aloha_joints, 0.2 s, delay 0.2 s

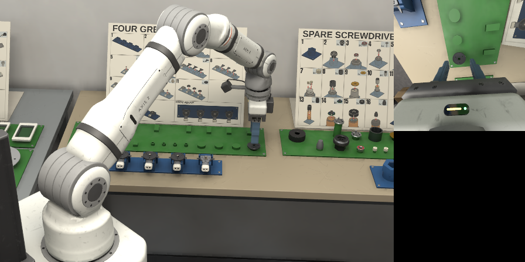R joints -5 51 75 0 53 -127, 714 63 50, 0 0 -100, 74 67 1, 50. Torso joints 480. Base. Camera -545 -913 1024, 62 59 -52, 70 -71 2
[-0.094, 0.897, 1.315, 0.005, 0.924, -2.212, 0.46, 0.480, 0.000, 0.000, 0.000]

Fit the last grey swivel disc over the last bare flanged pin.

[-0.094, 0.924, 1.322, 0.005, 0.890, -2.212, 0.46, 0.480, 0.000, 0.000, 0.000]
